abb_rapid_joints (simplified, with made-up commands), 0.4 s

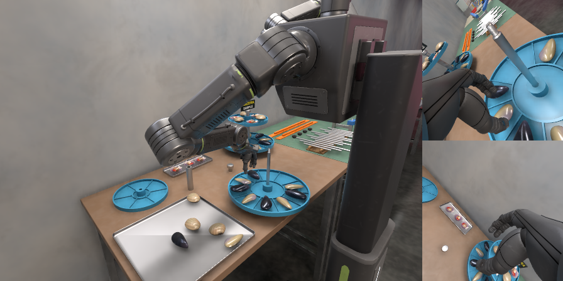R joints 141 47 -123 137 -99 62 -98, 414 -120 469, 0 0 -100, 98 17 0, 49, tips 13 9 104, 20 70 105, 5 70 105, -8 34 55, -18 33 50. L joints 40 46 -90 125 34 -45 11, 294 31 130, 1 0 -100, -25 97 -1, 46, tips 13 -10 104, 20 -68 105, 5 -69 105, -8 -34 55, -18 -33 50. Torso joints 910. Base. Camera -238 675 566, 71 -61 -35, -66 -75 -5
T_ROB_R: MoveAbsJ [141.5,46.8,-122.7,137.4,-99.4,61.8,-98.5], v10, fine, tool0;
T_ROB_R: g_MoveTo 48.9;
T_ROB_R: Set_thumb [12.6,8.5,104.3];
T_ROB_R: Set_index [20.0,70.0,105.0];
T_ROB_R: Set_middle [5.4,70.1,105.2];
T_ROB_R: Set_ring [-8.4,33.9,55.1];
T_ROB_R: Set_little [-18.0,32.7,49.8];
T_ROB_L: MoveAbsJ [40.4,45.6,-89.9,124.7,33.9,-44.9,10.7], v10, fine, tool0;
T_ROB_L: g_MoveTo 45.7;
T_ROB_L: Set_thumb [12.9,-10.1,104.1];
T_ROB_L: Set_index [19.8,-68.2,105.4];
T_ROB_L: Set_middle [5.4,-68.7,105.2];
T_ROB_L: Set_ring [-8.4,-34.3,55.0];
T_ROB_L: Set_little [-18.2,-33.0,49.7];
Set_torso [910.1];
Set_base [0.0,0.0,0.0];

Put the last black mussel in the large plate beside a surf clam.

T_ROB_R: MoveAbsJ [141.5,46.7,-122.7,137.3,-99.4,61.9,-98.5], v10, fine, tool0;
T_ROB_R: g_MoveTo 49.3;
T_ROB_R: Set_thumb [12.8,8.7,104.2];
T_ROB_R: Set_index [20.0,70.2,105.0];
T_ROB_R: Set_middle [5.4,70.3,105.2];
T_ROB_R: Set_ring [-8.4,33.8,55.2];
T_ROB_R: Set_little [-17.8,32.7,49.9];
T_ROB_L: MoveAbsJ [51.5,64.6,-104.5,120.9,61.6,-24.4,-24.1], v300, fine, tool0;
T_ROB_L: g_MoveTo 45.5;
T_ROB_L: Set_thumb [12.9,-9.9,104.1];
T_ROB_L: Set_index [19.8,-67.9,105.3];
T_ROB_L: Set_little [-18.0,-33.1,49.8];
